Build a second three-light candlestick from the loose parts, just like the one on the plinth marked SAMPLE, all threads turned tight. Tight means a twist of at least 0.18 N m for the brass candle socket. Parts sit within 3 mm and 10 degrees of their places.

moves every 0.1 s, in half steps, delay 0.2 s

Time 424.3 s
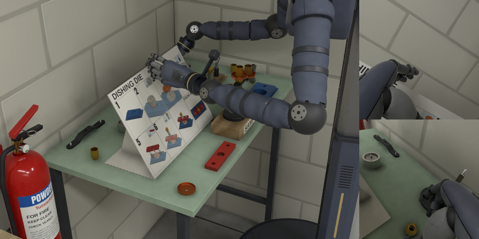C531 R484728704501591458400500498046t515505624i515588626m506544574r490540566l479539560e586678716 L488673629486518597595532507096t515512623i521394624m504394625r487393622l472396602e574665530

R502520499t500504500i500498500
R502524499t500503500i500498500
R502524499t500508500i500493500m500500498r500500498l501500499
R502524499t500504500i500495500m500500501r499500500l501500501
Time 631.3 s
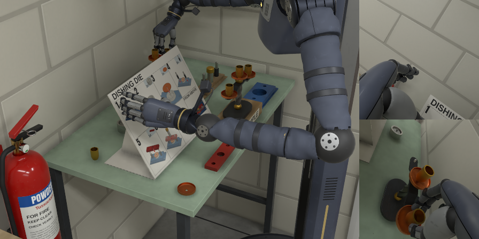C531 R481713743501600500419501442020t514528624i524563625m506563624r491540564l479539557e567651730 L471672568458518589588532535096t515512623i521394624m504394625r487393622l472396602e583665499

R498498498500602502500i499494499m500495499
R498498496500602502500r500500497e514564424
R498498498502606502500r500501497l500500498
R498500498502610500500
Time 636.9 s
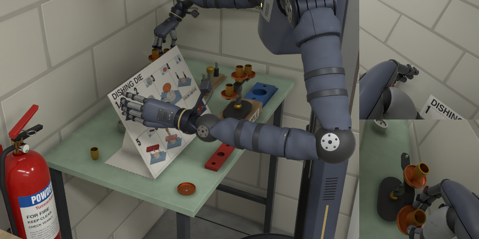C531 R481713742501600501420501440031t515524624i523570625m506569625r490540565l478541558e572653729 L471673568458518589588532535096t515512623i521394624m504394625r487393622l472396602e583665499

R498496500500450500500i500495500
R502498500500486498500t500504500i500495500m500496500
R504498500500516498500t500499500i500495500m500496500
R502500498500554500500i500499500m500496501
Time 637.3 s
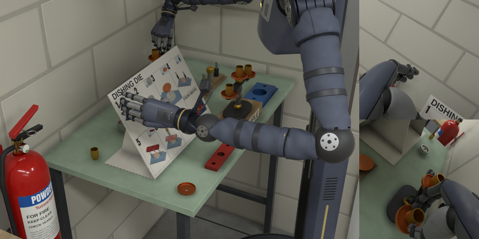C531 R480713743500600500459500409024t515527625i523565626m506566625r490540566l479539559e555649731 L471673568458519589588532535096t515512623i521394624m504394625r487393622l472396602e583665499

R502502500500588500500t501503499i500498499m500501500
R502500500500604500500t501509498i500498499m500500499r500500499l500500499
R502498500500606502500t501513497i499495499m500497498r500500497l500500497e585538465
R500498500500602502500t501512498i499494499m500494498l501500497e567550449
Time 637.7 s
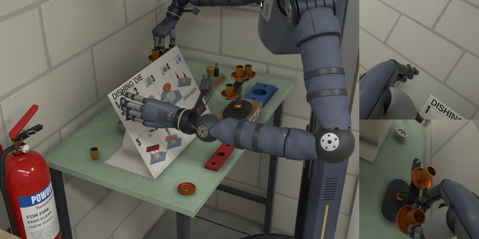C531 R481713743501600500423501437022t515527624i524564625m506564625r490540566l479539559e566651731 L471673568458518589588532535096t515512623i521394624m504394625r487393622l472396602e583665499

R498498500500600502500t502511498r500500497
R498498498502600500500r500500497l501501497e524558435
R498498498502604500500t503511497i499494498
R498500500502608500500r500500497
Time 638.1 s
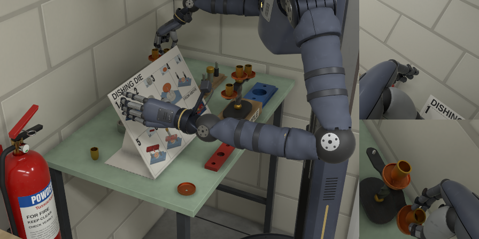C531 R481713743500600500400500507020t514529624i524563626m507564625r490540563l479539556e580659722 L471673568458518589588532535096t515512623i521394624m504394625r487393622l472396602e583665499

R498498500502610500500r500500497l500500498
R498498498502602500500t501507499i499496499m500497499r500500499
R498498498502572500500t500502500i500499500m500499500r500500501l500500501
R498498498502540500500t499499500i500501500m500501500
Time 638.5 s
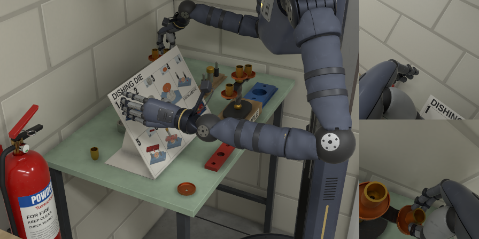C531 R481713743500600500435500576019t515529624i524563626m507563625r490540559l479540553e575675703 L471673568458518589588532535096t515512623i521394624m504394625r487393622l472396602e583665499

R498498500500516498500t500498500i500503500m500503500
Rt501497500i500504500m500504500
Rt501496500i500506500m500505500r500500501
R500502498r500500502l500500502
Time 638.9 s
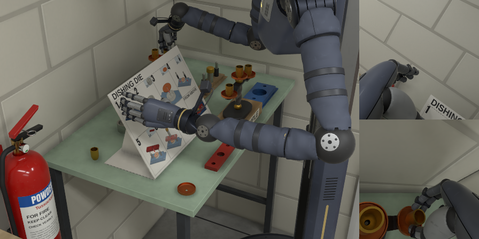C531 R481712743499600500457500590025t513526625i524565626m507566625r490540561l479540555e567679694 L471673568458518589588532535096t515512623i521394624m504394625r487393622l472396602e583665499

Rt501499500
Rr500500502
Rr500500502l500500502
R502502500i500499500r500500502
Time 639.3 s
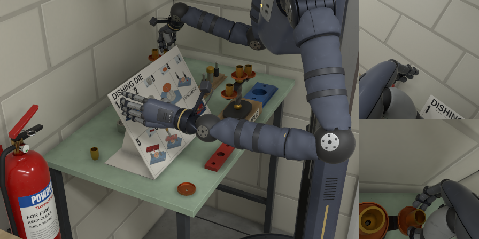C531 R481713742500600500457500590032t515523625i524570626m507570625r490540563l479540556e567679694 L471673568458518589588532535096t515512623i521394624m504394625r487393622l472396602e583665499

Rr500500502l500500502
hold
hold
R500498500500488500500l500499501
R500498500500472500500
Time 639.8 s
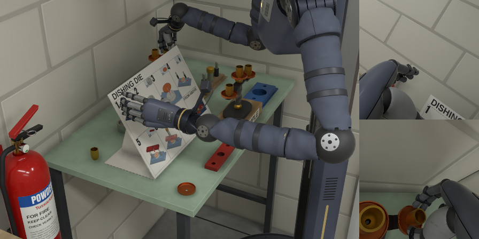C531 R481713742500600500457500590031t515523625i524570626m507570625r490540565l478540559e567679694 L471673568458518589588532535096t515512623i521394624m504394625r487393622l472396602e583665499

R500498500500438500500
R500498500500406500500
R502498502500392502500
R502498502498392502500
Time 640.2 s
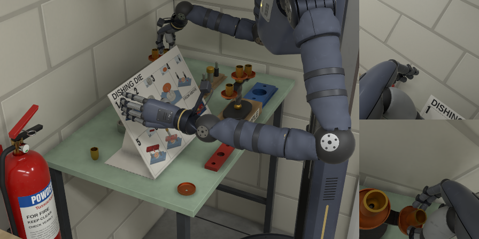C531 R481713742501600500430500571031t515523625i524570626m507570625r490540566l478539560e572677699 L471673568458518589588532535096t515512623i521394624m504394625r487393622l472396602e583665499

R500498502498398500500
R498498500498402500500e488430576
R498498500498404502500
R498498500498404502500
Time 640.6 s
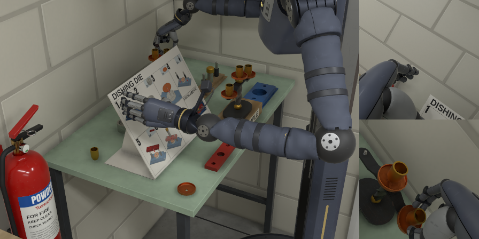C531 R481713742501600501400501501031t515523625i524570626m507570625r490540566l478539560e581660721 L471672568458518589588532535096t515512623i521394624m504394625r487393622l472396602e583665499

R500498502498402500500
R500498500498394500500
R498498500498400500500t500506500i500494500m500495500
R498498502498430500500
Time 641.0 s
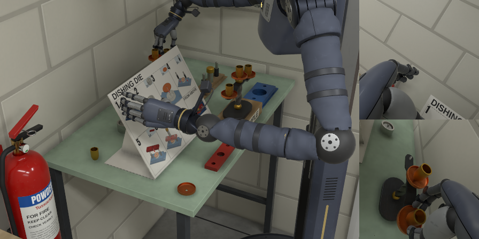C531 R481713742501600501424501434031t515523625i524570626m507570625r490540566l478539560e570652730 L471673568458518589588532535096t515512623i521394624m504394625r487393622l472396602e583665499

R500498500500464500500t500506500i499493500m500495500
R502498498500498500500t500500499i499495500m500494500
R502498500500530500500t500504499i499497499m500499499
R502500500500568500500t501509498i499496499m499498499r500501499l501500499
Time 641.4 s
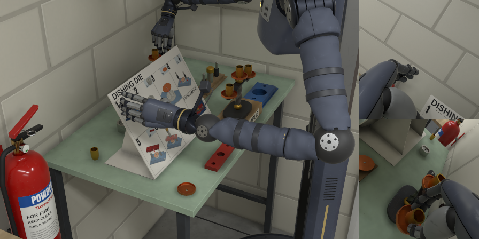C531 R481713742500600500459500409022t515527625i524564626m507565626r490540566l478539560e555648732 L471673568458519589588532535096t515512623i521394624m504394625r487393622l472396602e583665499

R502500500500598500500t502514497i499495498m499497498r500500497l501501497
R502500498500608500500e596530474
R500500498500608502500t503513497i499493498m500495499r500500497l501500497e574564440
R500498498500606502500m500495498r500500497l500500498e552576422
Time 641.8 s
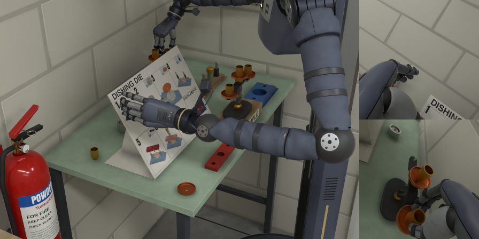C531 R481713743501600500418501443020t514529624i524564626m506564625r490540564l479539558e568650731 L471673568458518589588532535096t515512623i521394624m504394625r487393622l472396602e583665499

R500498498500606500500i499492498l500500498e530572421
R498500498500608500500r500500497l500500498
R498500498502610500500e476576398
R500498498502612500500r499501497l500501498
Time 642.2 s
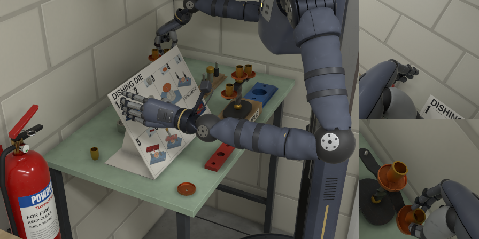C531 R481713743500600499402501518019t514529624i524564626m506564625r491540561l479540555e580664717 L471673568458518589588532535096t515512623i521394624m504394625r487393622l472396602e583665499

R498498498502610500500t502510498i499494498m500496499l500500498
R498498498502584500500t501504499i500497499m500498499r500500501l501500500
R498498498502548500500t500499500i500501500m500501500l500499501
R498498498500512498500t501498500i500502500m500502500
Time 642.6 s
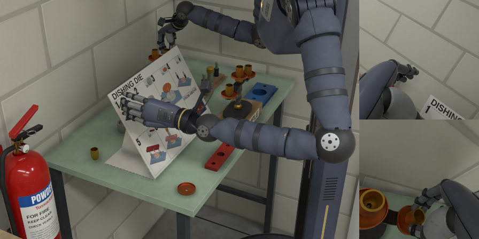C531 R481713743499600500444500583020t513528625i524563626m506564625r490541558l479540552e571678696 L471673568458518589588532535096t515512623i521394624m504394625r487393622l472396602e583665499

R500498498500482498500t501497500i499504500m500503500l500500501
R500500500500442500500t501496500i500504500m500504500
R500502500500408500500i500505500m500504500r500500502l501500502
R502500502500394500500r500500504l500500504
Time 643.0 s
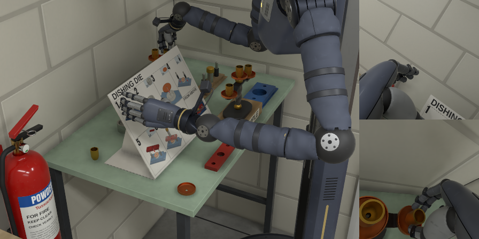C531 R481712742500600500444500583026t514526625i524567626m506566625r491540560l478539554e567680692 L471673568458518589588532535096t515512623i521394624m504394625r487393622l472396602e583665499

R502498502500392500500t501500500i500501500r500500504
R500500502498394500500r499501503l500500503
R498500500498396500500r500500502e493428585
R498498500498398502500r500500502l500500501
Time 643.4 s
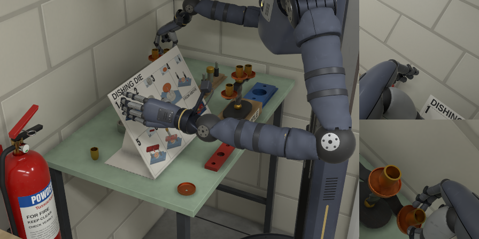C531 R481713742501600501402501521032t515523625i524570626m506570625r491540564l478539558e580668712 L471672568458518589588532535096t515512623i521394624m504394625r487393622l472396602e583665499

R498498500498398502500l500500501
R500498500498394500500
R500498500498390500500
R498498502498404500500t500506500i500493500m500495500
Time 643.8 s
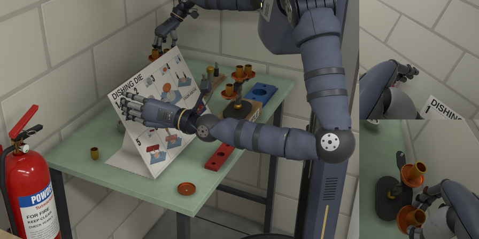C531 R481713742500600501415501447031t515524625i524570626m506570625r490540566l478539559e574655727 L471673568458518589588532535096t515512623i521394624m504394625r487393622l472396602e583665499

R498498502498436500500
R500498500498472500500t500506500i500492499m500495500
R502498498500504500500t500501499i500497499m500495500
R502498498500538500500t500502499i499497499m500498500
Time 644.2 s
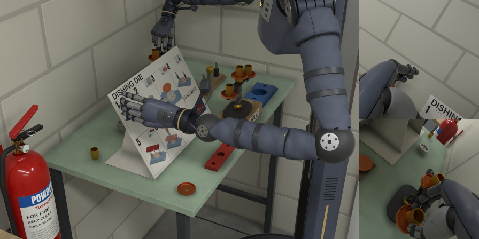C531 R480713743500600500459500409023t515527625i524565626m506566625r490540566l478539559e556650731 L471673568458519589588532535096t515512623i521394624m504394625r487393622l472396602e583665499

R502500498500576500500t501507498i499496499m500499499
R502500500500602500500t502512498i499494499m500498499r500500497l501500498e597528480
R502500500500608500500t503515496i499494498m500497498e591536467
R500498498500608500500t503513497i499494498m500496498r500500497l501500497e571552449
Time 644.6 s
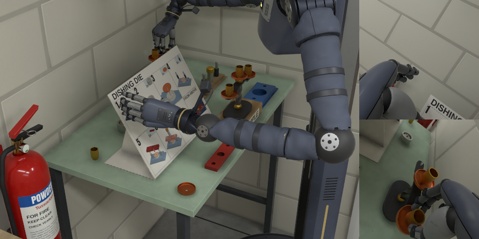C531 R481713742500600500428501431021t514527624i524563626m506563625r490540566l478539559e564651730 L471673568458518589588532535096t515512623i521394624m504394625r487393622l472396602e583665499

R500498498500606502500i499493498m500495498r500500497e552558436
R498498498500604502500l501500498
R498498498502606500500r500500497l500500498e499570414
R498498498502612500500
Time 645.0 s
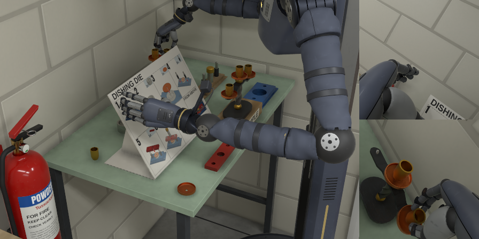C531 R481713742500600500400500503019t514529624i525563626m506564625r490540562l479539556e579661720 L471672568458518589588532535096t515512623i521394624m504394625r487393622l472396602e583665499

R498498498502614500500r500500497l500500498
R498498498502606500500t502508498i499495499m500496499r500500498
R498498498502576500500t501502500i500498500m500499500r500500501l501500500
R498498498502544500500t500499500i500501500m500501500l500500501
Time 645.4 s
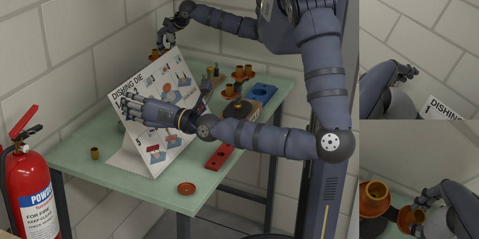C531 R481713742500600500433500574019t514529624i525563626m506564625r491540559l479539554e574676700 L471673568458518589588532535096t515512623i521394624m504394625r487393622l472396602e583665499

Rt501498500i500503500m500502500
R500500500500504498500t501497500i500504500m500503500l500500501
Rt501496500i500506500m500504500
Rt501497500i499505500r500500502l500500502
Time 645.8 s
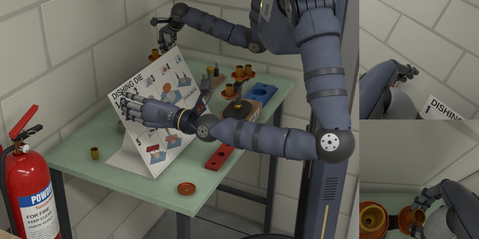C531 R481713742499600500457500590023t513527624i525565626m506566625r491540560l479539554e566681690 L471673568458518589588532535096t515512623i521394624m504394625r487393622l472396602e583665499

Rl500500503
Rl500500504
R500498502r499500502l500500502
Rl500500502
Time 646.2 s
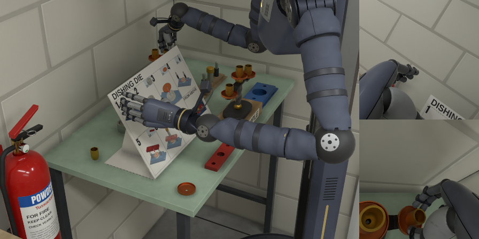C531 R481713742500600500457500590031t514524624i524570626m506570625r491540562l479539557e565681690 L471673568458518589588532535096t515512623i521394624m504394625r487393622l472396602e583665499

Rr500500502
Rr500500502
Rr500500502
hold
R500500498500494500500t501499500m500501500
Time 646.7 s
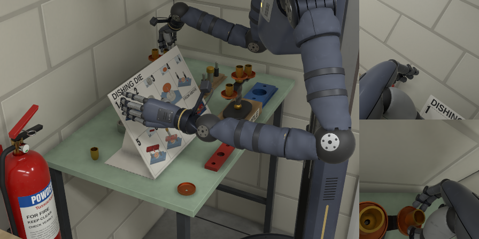C531 R481712743500600500457500590031t514524624i524570626m506570625r490540565l478539560e565681691 L471673568458518589588532535096t515512623i521394624m504394625r487393622l472396602e583665499

R500500498500482500500
R500500498500458500500
R500500500500432500500
R502500502500414500500
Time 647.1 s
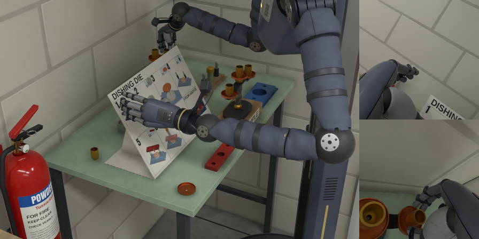C531 R481712742500600500448500585032t515523624i524570626m506571626r490540566l478539560e567680692 L471673568458518589588532535096t515512623i521394624m504394625r487393622l472396602e583665499

R502500502498410500500t500501500i500498500m500499500
R502500502498410502500t500503499i499496499m500498499
R500500500498410502500t500510498i499494498m500495498r500501499l501500499
R498498500498432502500t500504499i500497499m500498499r500501500l501500500
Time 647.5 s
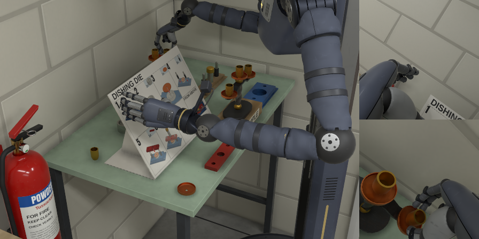C531 R481713742501600500408501539032t515523624i524569626m506570625r490540566l478539560e578672707 L471672568458518589588532535096t515512623i521394624m504394625r487393622l472396602e583665499

R498496502500468502500t500508498i500496499m500496499r500500498l500500498
Rt501512497i499494499m500495499r500500497l500500497
Ri499495499l501500497
Rt502523492i499490497m499492497r500500497l501501498
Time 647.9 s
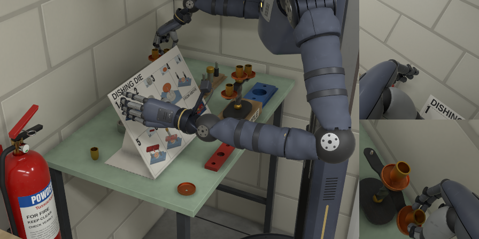C531 R481713742500600501400500501022t516528623i524564624m506566624r490540564l479539558e580661720 L471673568458518589588532535096t515512623i521394624m504394625r487393622l472396602e583665499

Rt502529489i498487496m499489496r500500497l501501498
R498504500l500500498
R498512500t502529489i498485495m500487495r500500497l500500498
R498514500500526498500t502530488m500487495l500500498
R500514500498568498500r500501498l500501498e498550440
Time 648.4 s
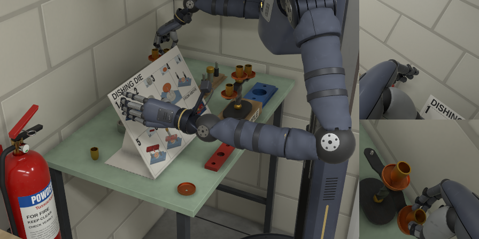C531 R481713742499600501400499501018t516530623i523562624m506564624r490540560l479540555e581662720 L471673568458518589588532535096t515512623i521394624m504394625r487393622l472396602e583665499

R500512502498596498500r500501498l500501498e482574405
R500512502500608498500
R500512502500606498500
R502512504500594498500i498489496m499486494r499501499l500501499
